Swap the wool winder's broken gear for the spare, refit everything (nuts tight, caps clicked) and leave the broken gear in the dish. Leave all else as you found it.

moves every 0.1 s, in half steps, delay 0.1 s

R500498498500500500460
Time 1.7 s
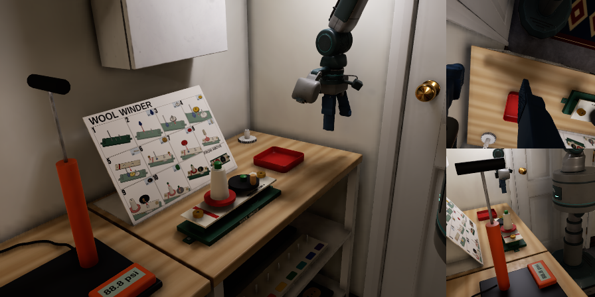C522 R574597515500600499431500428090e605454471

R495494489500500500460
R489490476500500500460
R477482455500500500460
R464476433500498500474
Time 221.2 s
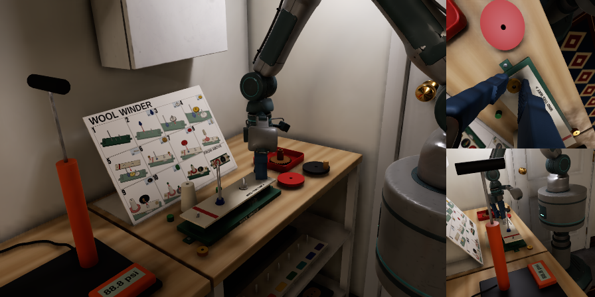C522 R519619481499599489488489401024e567476462

R493498507498626502500
R495498509500626502500
R497498510500622502500
R499498510500618502500
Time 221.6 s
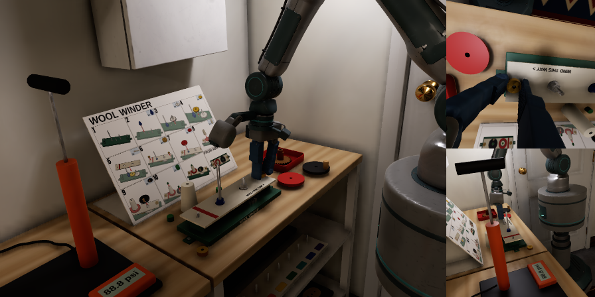C522 R516619482491599494416489447024e569475462

R501498510500612502500
R505498511500608502500
R505498509500606504500
R507498509500606502500
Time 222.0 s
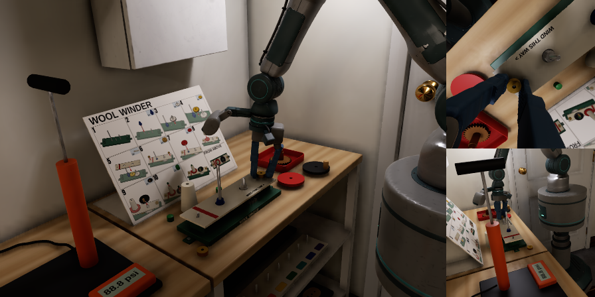C522 R516619485489599502403489522024e569474460

R509498507500604502500
R511498505500606500500
R511498505500608500500
R512498503500600500500
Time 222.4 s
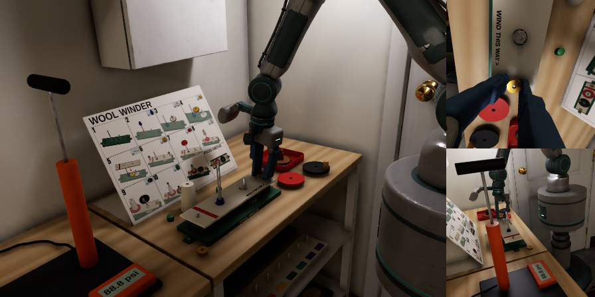C522 R517619487493599510444488582024e568474459

R510498501500584500500
R508498499500558500500
R504498498500530500500
hold
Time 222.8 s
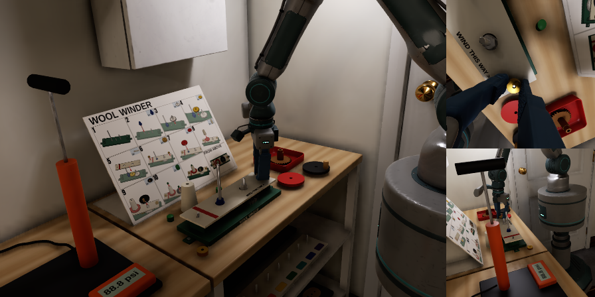C522 R519619488499599512491488599024e567474458

hold
R502498498500500500510
hold
hold
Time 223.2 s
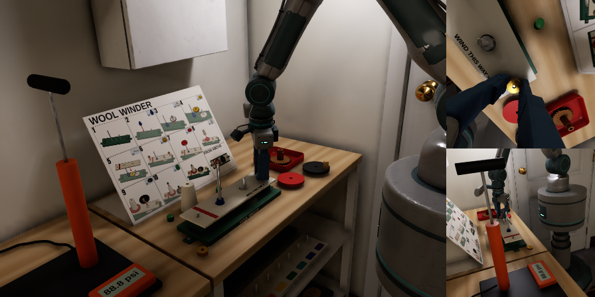C522 R519619488499599512493488599029e567475458

hold
R500498498500498500500
R498498500500478500500
R494498501500452500500
R492498499500424500500
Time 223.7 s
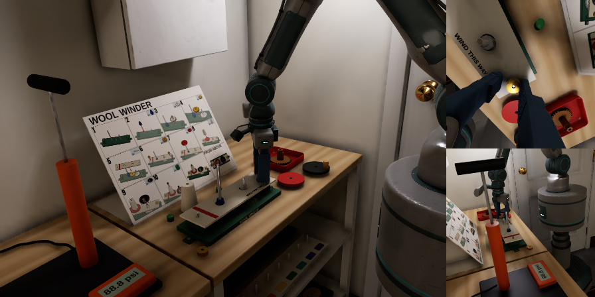C522 R519619488499599512488488599034e567475458

R491496495500404500500
R491496493500396500500
R493498491500396500500
R495498489500396502500
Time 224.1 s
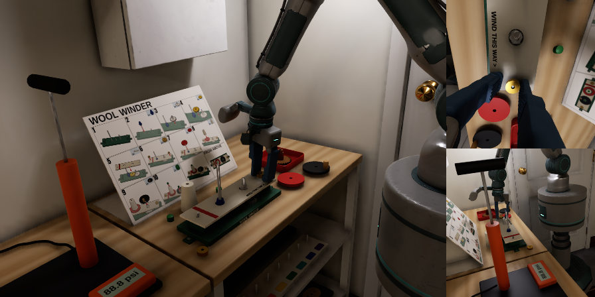C522 R516619487493599509432488573034e568474459

R498498486500396502500
R500496486500396500500
R502498486500394500500
R504498484500390500500
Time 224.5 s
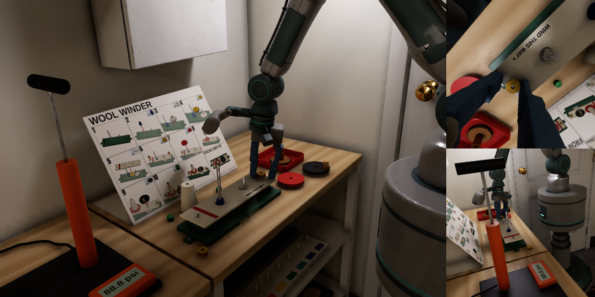C522 R515619484488599502401488508034e569474460

R508498485498384500500
R512498485498378500500
R514498488500376500500
R515498490500376498500
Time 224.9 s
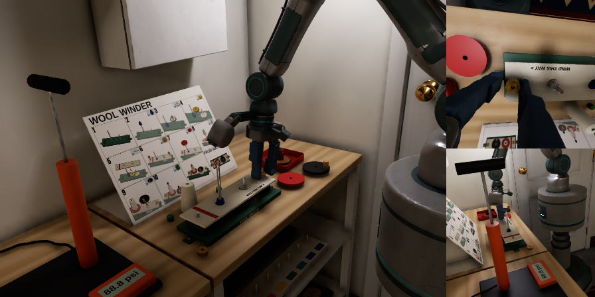C522 R516619481491599492426488433034e569475462

R519498494500376498500
R518498498500376498500
R520498502500376498500
R518498504500376498500
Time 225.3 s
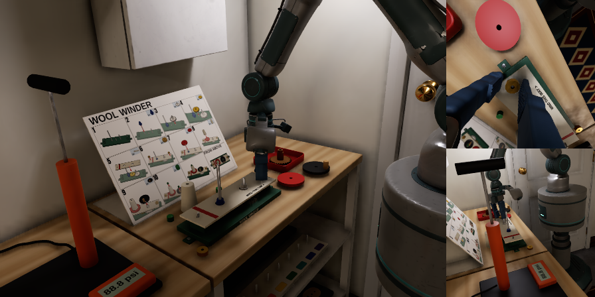C522 R519619480500599488505488401034e567476462

R515498508500376498500
R515496512500376498500
R512498514500376498500
R508498515502378498500
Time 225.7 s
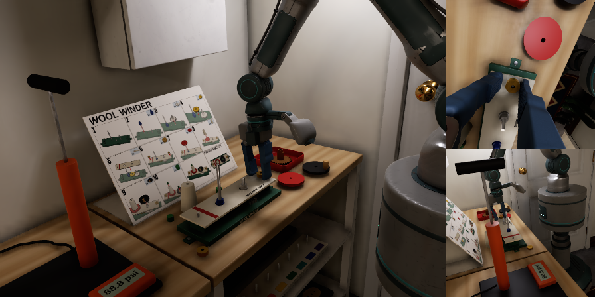C522 R522619482510599493580488442034e566477461

R504498517502378500500
R500496516502376500500
R498498516502376500500
R492498513502378500500
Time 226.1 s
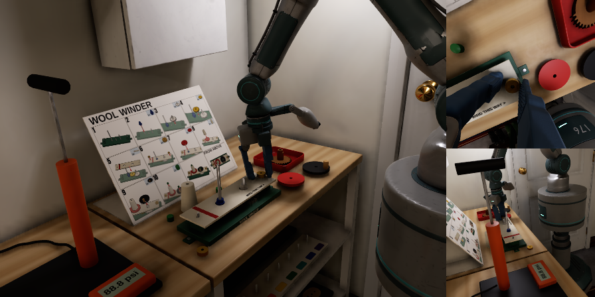C522 R523619485512599503596488525034e565476460

R493498511502392500500
R493496507502416500500
R496496503502448500500
R496496498
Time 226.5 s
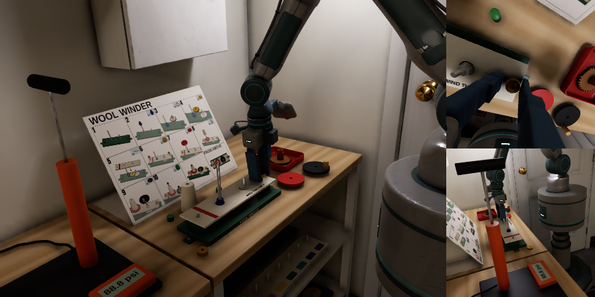C522 R521619487507599510552488585034e566476459

hold
R500498496
hold
R502498498500500500500
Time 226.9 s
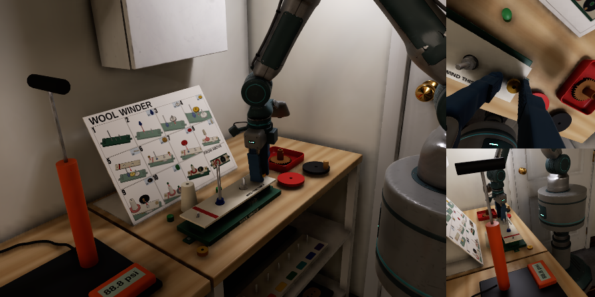C522 R521619487505599511544488589034e566475458

R502498498500500500475
hold
hold
hold
hold
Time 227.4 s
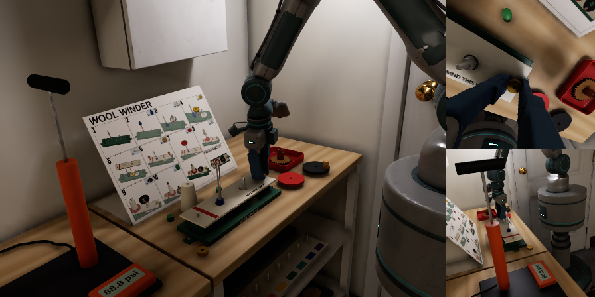C522 R521619487506599511544487589023e566475458

R504498498500514500500
R506498497500538500500
R509498493498570502500
R511498491498600502500
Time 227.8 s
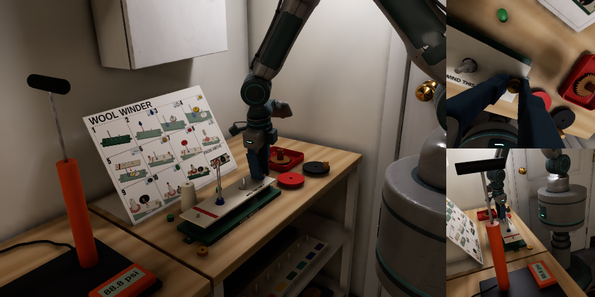C522 R521619487507599511554487583023e566476458

R509498489498618500500
R508498487498622500500
R506498487498622500500
R502498486500622500500
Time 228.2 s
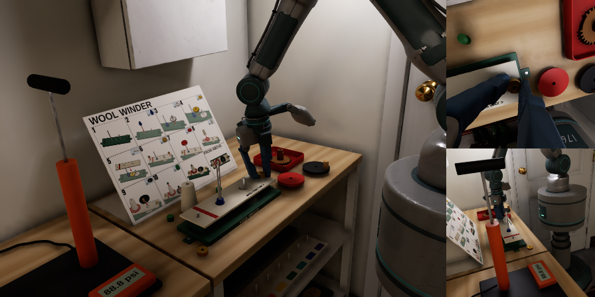C522 R522619485512599503597488521023e565477460

R500498486500622502500
R495498487498620502500
R493498489498620502500
R491498491498622502500
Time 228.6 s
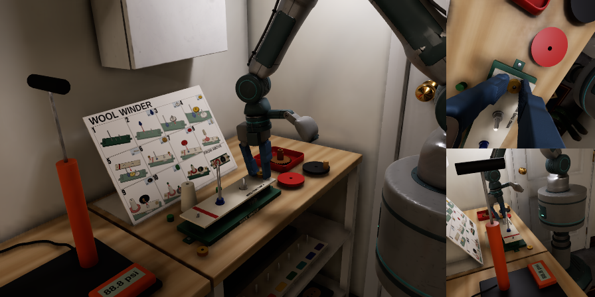C522 R522619482510599493579488440023e565477461

R491498493498622502500
R488498497498622502500
R490498499500622502500
R490498503500622502500
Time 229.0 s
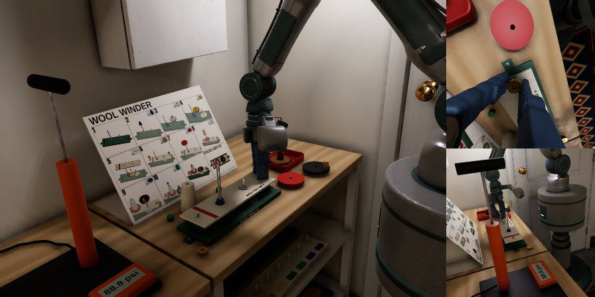C522 R519619481501599488504488401023e567476463

R492498503500606502500
R494498503500582502500
R498498504500566502500
R498498504500560502500
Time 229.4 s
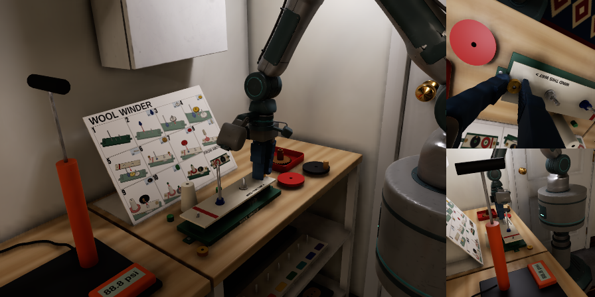C522 R517619482493599491435489424023e568475462

R498498504500558502500
R500498504500556502500
R499498506500556502500
R499498506500556502500
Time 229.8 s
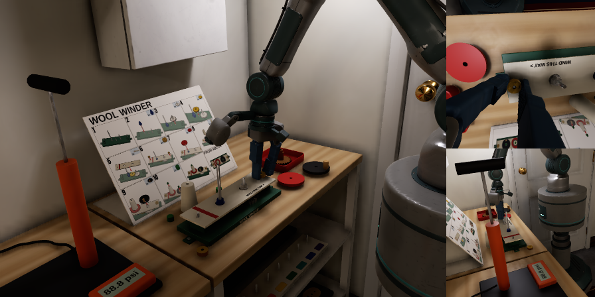C522 R516619483490599495410489457023e569474461

R502498504500548502500
R502498502500534502500
R502498502500524502500
R502498498500492500500
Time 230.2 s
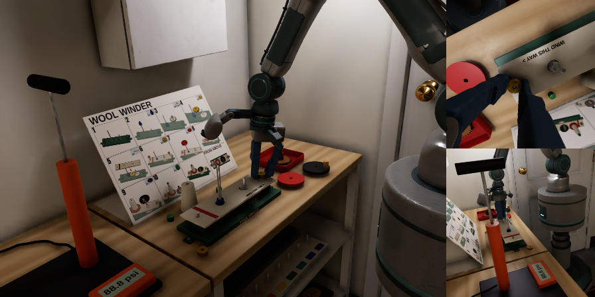C522 R516619484488599499401488488023e569474461

hold
hold
hold
hold
R502498502500512502500
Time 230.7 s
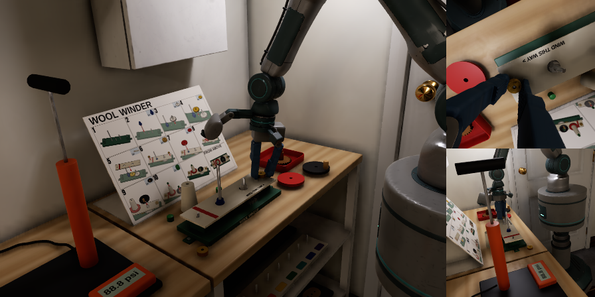C522 R516619484488599499402488485023e569474461

R502498502500526502500
R502498504500538502500
R503498504500538500500
R502498502500526500500
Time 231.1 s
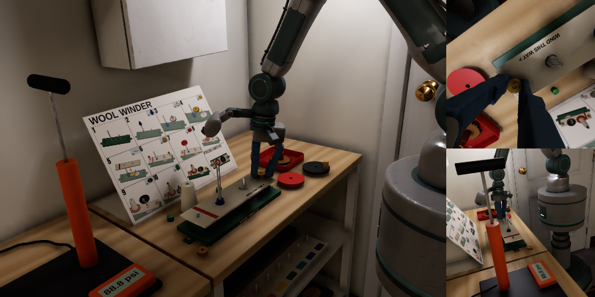C522 R516619484488599501401488503023e569474460

hold
hold
hold
R502498500500502502511
hold
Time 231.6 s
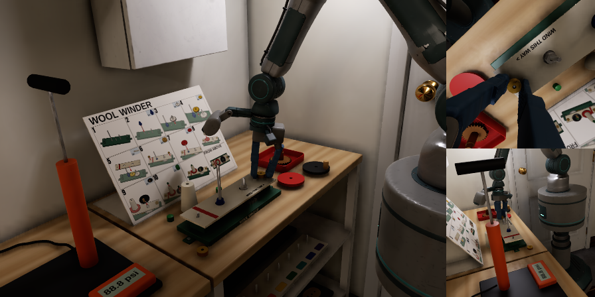C522 R516619485488599501401488509023e569474460

hold
hold
R502496500500502500500
hold
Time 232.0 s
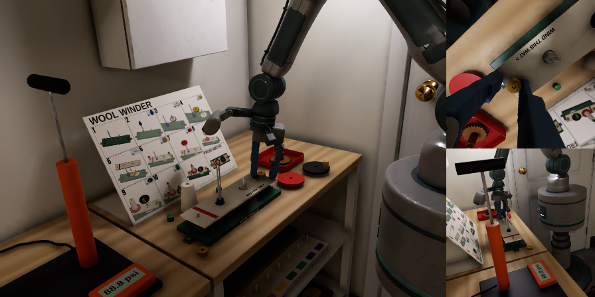C522 R516619485488599501401487510034e569474460

R500492500
R498486500
R498476500
R500470500
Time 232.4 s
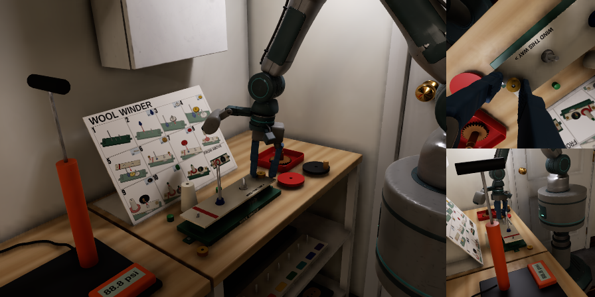C522 R515618485488599502401488510034e570473460

R502460486500488500500
R501448460500468500500
R498448431500446500500
R493460410500430500500
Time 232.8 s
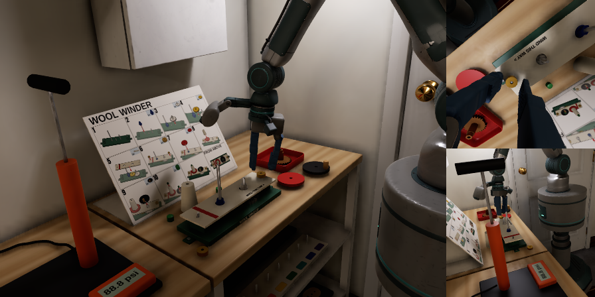C522 R515610481488599500401488501034e575469456

R487476406500422500500
R483486407498420500500
R482492413498418498500
R480496419498418498500
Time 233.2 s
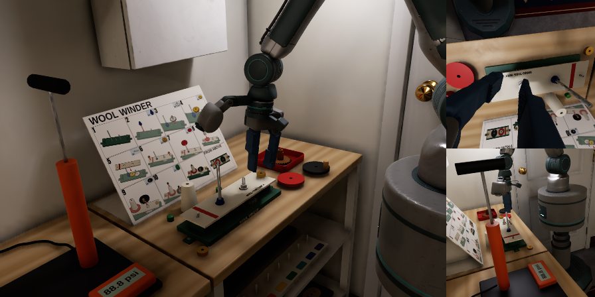C522 R512604463489599495414488451034e577466448

R477498423498418500500
R477500427498418500500
R474502428498418500500
R472506430498420500500
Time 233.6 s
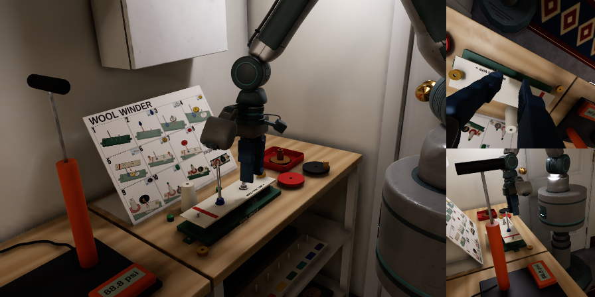C522 R507604447495599490455489411034e573468442

R470508432498420500500
R468510432498420500500
R464514431498418500500
R458518432500418500500
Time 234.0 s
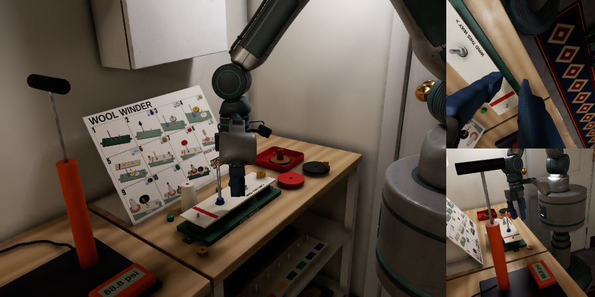C522 R501606433501599488511488401034e565472436

R454526432500420500500
R448536431500422500500
R451546440498430500500
R463554457498444502500
